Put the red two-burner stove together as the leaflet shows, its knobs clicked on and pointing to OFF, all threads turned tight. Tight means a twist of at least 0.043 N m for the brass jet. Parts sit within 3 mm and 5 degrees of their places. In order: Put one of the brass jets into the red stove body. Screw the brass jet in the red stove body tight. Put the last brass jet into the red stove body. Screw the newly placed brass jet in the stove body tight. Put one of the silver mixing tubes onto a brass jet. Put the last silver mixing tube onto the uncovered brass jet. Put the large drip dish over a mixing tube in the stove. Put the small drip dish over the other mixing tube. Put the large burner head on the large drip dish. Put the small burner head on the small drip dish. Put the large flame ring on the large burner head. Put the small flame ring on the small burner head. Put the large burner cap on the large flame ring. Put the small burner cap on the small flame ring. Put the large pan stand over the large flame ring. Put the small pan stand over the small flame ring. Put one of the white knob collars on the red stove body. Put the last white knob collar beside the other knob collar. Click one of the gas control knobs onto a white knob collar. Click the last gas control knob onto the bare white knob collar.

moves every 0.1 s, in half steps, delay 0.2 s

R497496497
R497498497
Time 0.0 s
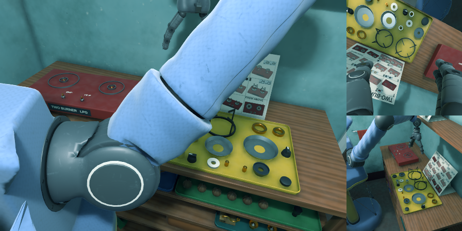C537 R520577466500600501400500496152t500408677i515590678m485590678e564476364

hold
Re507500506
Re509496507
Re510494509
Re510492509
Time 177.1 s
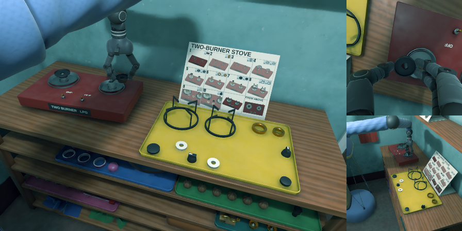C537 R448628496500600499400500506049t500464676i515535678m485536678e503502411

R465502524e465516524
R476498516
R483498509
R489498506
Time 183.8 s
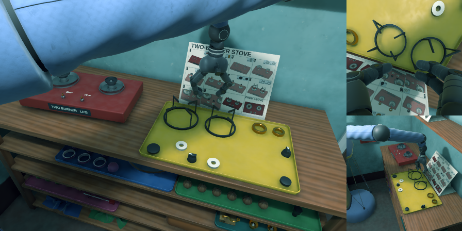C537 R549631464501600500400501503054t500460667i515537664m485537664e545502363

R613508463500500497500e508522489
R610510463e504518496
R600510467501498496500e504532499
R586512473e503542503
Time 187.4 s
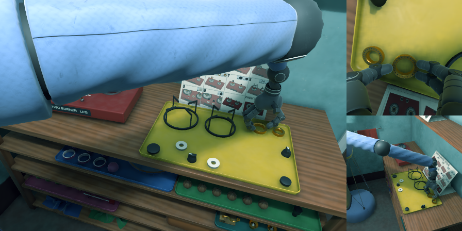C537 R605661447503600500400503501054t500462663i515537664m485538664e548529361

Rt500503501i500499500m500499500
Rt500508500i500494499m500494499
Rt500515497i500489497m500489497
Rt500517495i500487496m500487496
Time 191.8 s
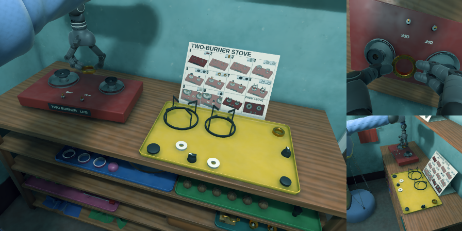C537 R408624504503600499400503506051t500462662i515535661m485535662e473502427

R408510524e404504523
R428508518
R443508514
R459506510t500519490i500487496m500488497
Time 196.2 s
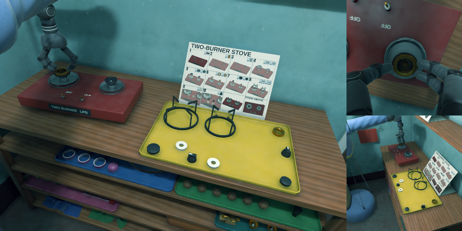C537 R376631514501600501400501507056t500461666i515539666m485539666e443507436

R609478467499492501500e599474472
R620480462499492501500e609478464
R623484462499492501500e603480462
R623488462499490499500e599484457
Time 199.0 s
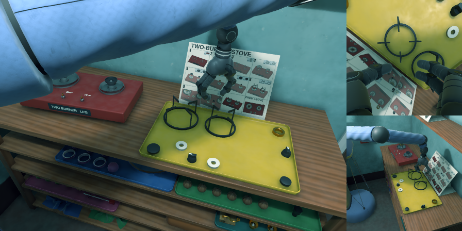C537 R555632462500600500407500463057t500460665i515539666m485539666e547504360

R616528463500492497500
R616530466500492497500
R613532469501492499500e496558518
R612536467500492497500
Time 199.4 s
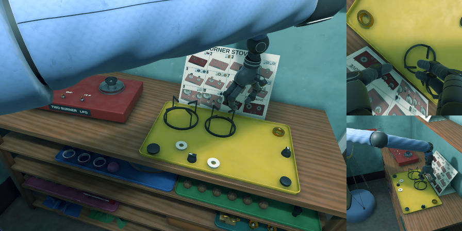C537 R582638454499600500410499456057t500460665i515539666m485539666e550511356

R607538466501494496500
R596534472501494496500e475572545
R578528476501494496500
R557526483500496497500
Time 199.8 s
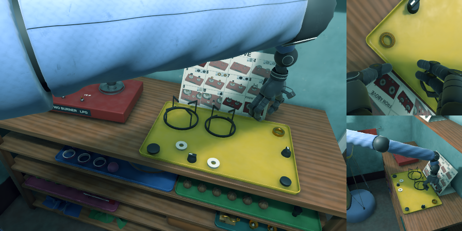C537 R607646447499600500413499451057t500460665i515539666m485539666e548521360

R538516487500498497500
R521508493500498497500
R511502494
R504500496
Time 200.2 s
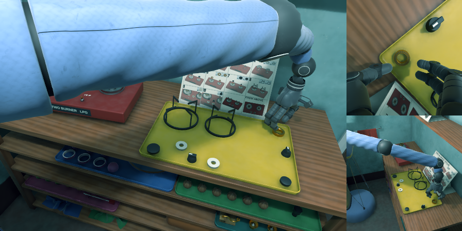C537 R622653443499600500415499448057t500460665i515539666m485539666e543532369

R497498494501500499500
hold
hold
R493496496
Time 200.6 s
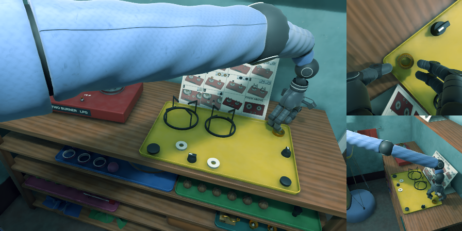C537 R624653442500600500415500447057t500460665i515539666m485539666e541535372

hold
hold
hold
R494516489t500502497i500495494m500496494
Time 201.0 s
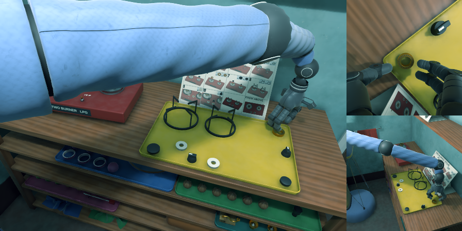C537 R624654443500600500415500447057t500460665i515539666m485539666e541535372

R496534487t500505493i500494494m500495494
R496540490t500504496i500499500m500499500
R493532496t500506498i500497501m500497501
R492516494t500501498i500499498m500499498
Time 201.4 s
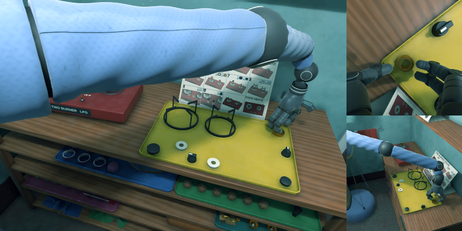C537 R625658441500600500415500447050t500463662i515535662m485535662e540539373

Rt500501502i500496497m500496497
Rt500506501i500492496m500492496
Rt500498500i500501499m500501499
Rt500498498
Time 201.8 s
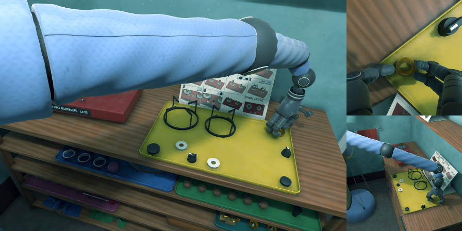C537 R625662442500600500415500447044t500466659i515533661m485533661e538543375

Rt500496498i500504500m500504500
Rt500504499i500498500m500498500
Rt500503499i500495500m500495500
Rt500504500
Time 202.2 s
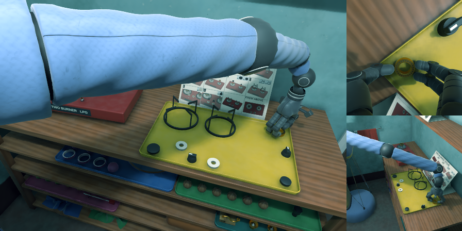C537 R625662442500600500415500447045t500465659i515533660m485533660e538543375

Rt500505500i500495500m500495500
Rt500501500i500499500m500499500
Rt500505497i500497498m500497498
Rt500508496i500494497m500494497
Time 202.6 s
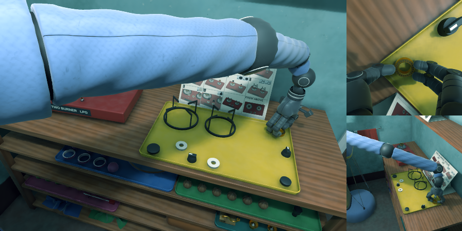C537 R625662442500600500415500447039t500468659i515530661m485530661e538543375

Rt500509496i500493497m500493497
Ri500492497
Rt500509496
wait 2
R486480494
R477462497500502500500
R456452501500504500500
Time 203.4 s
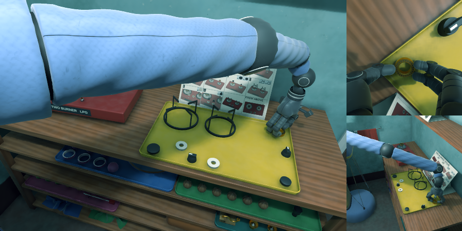C537 R625662442500600500415500447039t500468659i515530660m485530660e538543375

R431452510499506501500
R408446518499508501500
R390440531499510501500
R383440533499510501500
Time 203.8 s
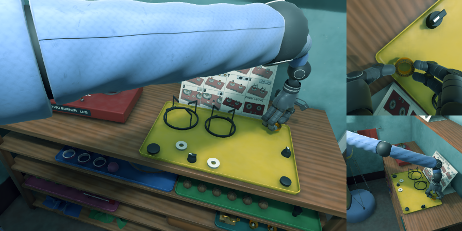C537 R617654444501600500414501450039t500468659i515530660m485530660e546531364

R381444534499510501500
R380452533500512503500
R378458534500512503500
R377468535497512503500e490486524
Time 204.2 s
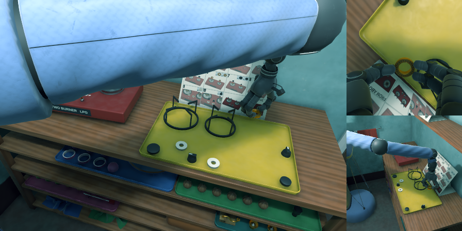C537 R593642451502600500410502456039t500468659i515530660m485530660e551521354

R373474537497512503500e482470538
R371478538500512503500e480472540
R374480535499512501500
R374484536499512501500
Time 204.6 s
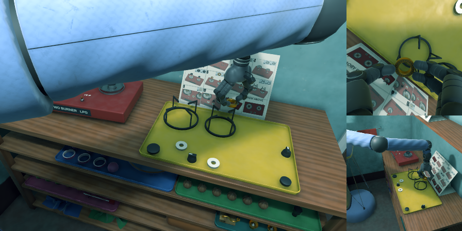C537 R567636459501600500407501465039t500468659i515530660m485530660e550516355

R373486537500510503500e470484555
R374488535500510503500e466478559
R373484537499512501500e466488557
R371488536499512501500e466504557
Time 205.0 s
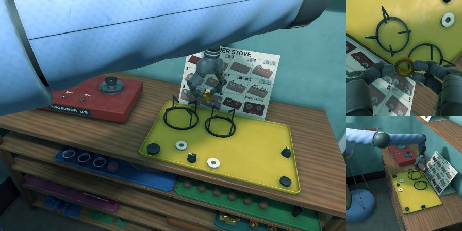C537 R540633467501600500404501473039t500468659i515530660m485530660e546512363

R374490535499510501500e460504562
R376490537500512500500e452484568
R376490537501512501500e449480565
R374488538501512501500e448498567
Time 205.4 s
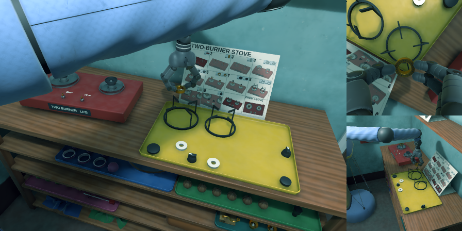C537 R512631475501600500402501481039t500468659i515530660m485530660e538510376

R373492534499512501500e446508565
R376492537499510501500e442510567
R374496535500510500500e431492569
R377494535500512500500e427484568
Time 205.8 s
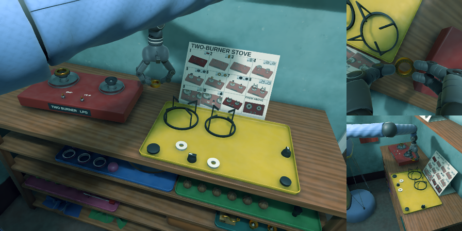C537 R485629484501600500400501491039t500468659i515530660m485530660e527507390

R377494535500512500500e424494565
R388498533501510501500
R400502527501508501500
R418500523501508501500
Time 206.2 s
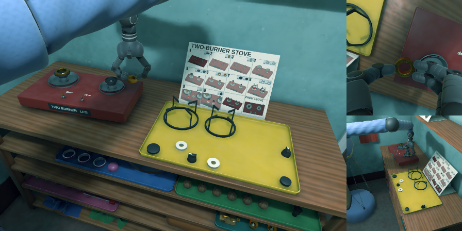C537 R458629492501600500400501500039t500468659i515530660m485530660e511504405

R435502517500506500500
R453500513500504500500
R466500509e473504518
R479498504
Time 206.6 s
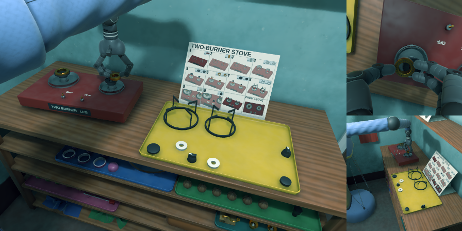C537 R440630498500600500400500505039t500468659i515530660m485530660e499508414

R486498503
hold
hold
R497496497501502499500
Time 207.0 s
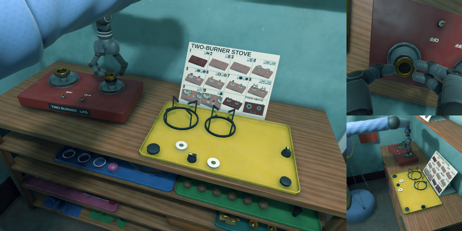C537 R435631499500600500400500506039t500468659i515530660m485530660e496508417

hold
R499496499500500500500
R499496499
hold
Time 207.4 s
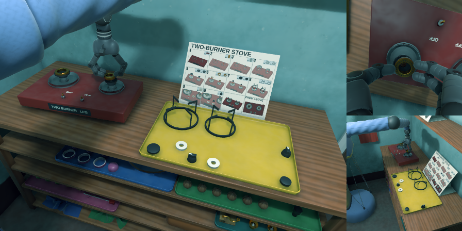C537 R435631499501600500400501507039t500468659i515530660m485530660e495508417

hold
R500506500
R504516501
R503520500
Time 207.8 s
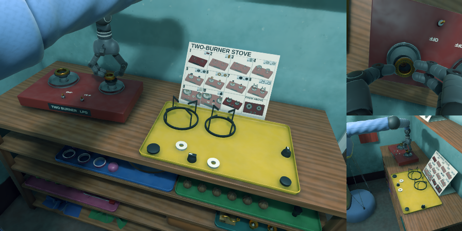C537 R435631499500600500400500507039t500468659i515530660m485530660e496508417

R500516497501500501500
R499506499
hold
hold
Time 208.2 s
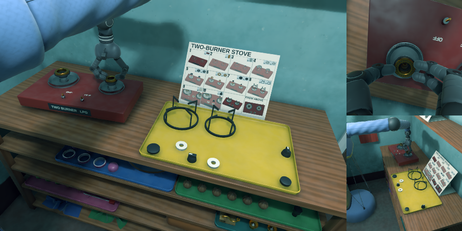C537 R436635499500600500400500507039t500468659i515530660m485530660e496511416

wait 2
Rt500505498i500496499m500496499
R496498499t500499500i500499500m500499500
Rt500498500i500502500m500502500
Rt500497500i500503500m500503500
R499490499
R499480496t500498500
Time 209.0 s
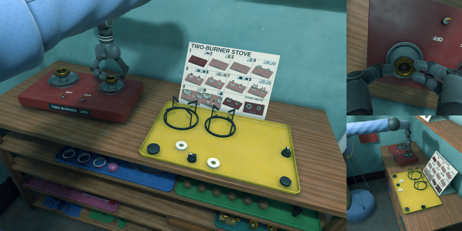C537 R436635499500600501400500507040t500468659i515530660m485530660e496511416

R504474487
R511474475500502500500
R528482449500504500500
R544494422499506499500e564492453
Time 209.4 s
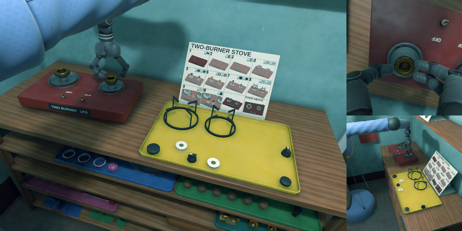C537 R437632498500600501400500507045t500465659i515533660m485533660e498509415

R555506405499508499500
R559516401500510500500
R561526397499510501500
R559532395497508500500e573518429
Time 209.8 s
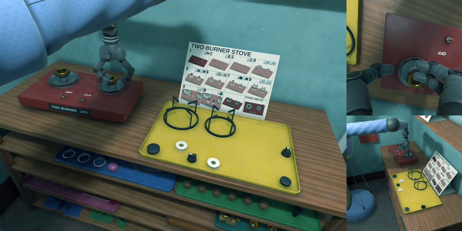C537 R446631484500600501401500511046t500465659i515533660m485533660e511507405

R559534395497508500500e571516426
R559532398499508499500
R562530395499508499500
R561532394497508500500
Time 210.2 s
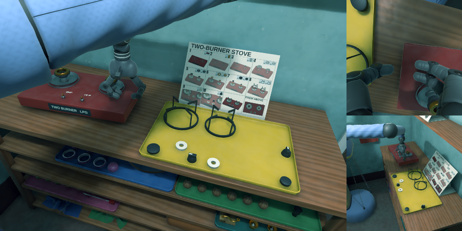C537 R459638461500600501402500518046t500465659i515533660m485533660e529510389

R561528397499510501500e562520404
R559528398500510500500e558516402
R555526402499508499500e551520407
R549522414497506500500e542516415
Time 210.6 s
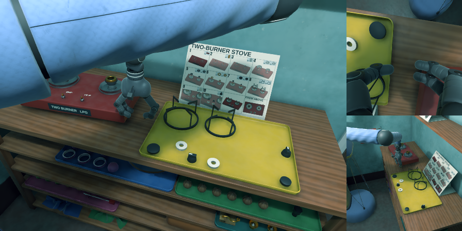C537 R473645439500600501403500524046t500465659i515533660m485533660e543515369

R538524428497506500500e534520426
R528514449e523510446
R520512463499502499500
R513502476500502500500
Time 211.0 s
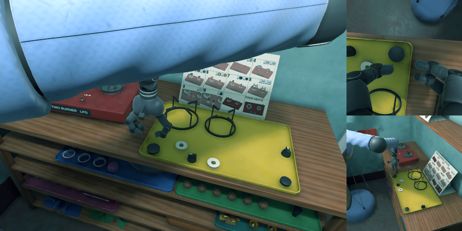C537 R485651420500600501404500530046t500465659i515533660m485533660e552518350

R506502483500502500500
R503500489
hold
R499498499
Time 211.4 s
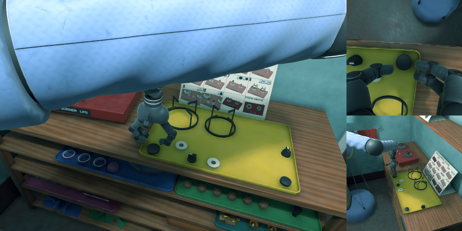C537 R488653414500600501405500531046t500465659i515533660m485533660e555519344

hold
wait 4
R496498499
hold
R496496499
